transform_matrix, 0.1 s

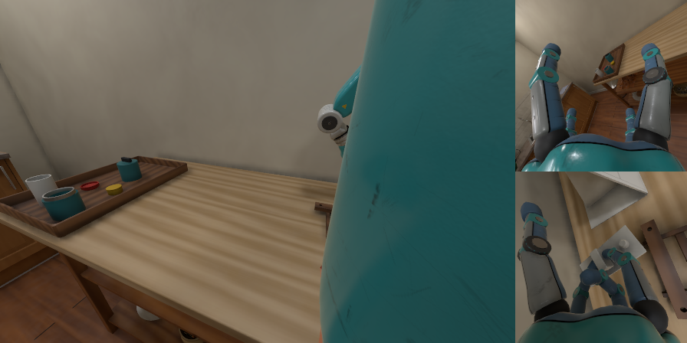R 67 -709 153, -63 -32 -71, 63 32 -71, 59, tips 0 -89 114, 11 0 125, 0 -17 79, -11 0 125. L 343 319 389, 59 -80 -7, -80 -60 5, 126, tips 0 73 123, 73 0 123, 0 -73 123, -73 0 123. Base. Head -60 23. Camera 121 -80 362, 46 -80 -40, -87 -50 0
right matrix: -0.448 0.634 -0.630 0.067 0.894 0.317 -0.316 -0.709 -0.001 -0.705 -0.709 0.153; gripper: 0.059; thumb: 0.000 -0.089 0.114; index: 0.011 0.000 0.125; middle: 0.000 -0.017 0.079; ring: -0.011 0.000 0.125
left matrix: 0.082 -0.802 0.592 0.343 -0.027 -0.595 -0.803 0.319 0.996 0.050 -0.070 0.389; gripper: 0.126; thumb: 0.000 0.073 0.123; index: 0.073 0.000 0.123; middle: 0.000 -0.073 0.123; ring: -0.073 0.000 0.123
base: 0.000 0.000 0.000
head: -1.047 0.407

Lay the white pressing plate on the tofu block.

right matrix: -0.447 0.634 -0.630 0.098 0.894 0.317 -0.315 -0.676 0.000 -0.705 -0.709 0.182; index: -0.001 0.000 0.119; middle: 0.000 -0.017 0.080; ring: 0.001 0.000 0.119
left matrix: 0.083 -0.802 0.591 0.343 -0.027 -0.595 -0.803 0.319 0.996 0.051 -0.071 0.389
head: -1.044 0.408
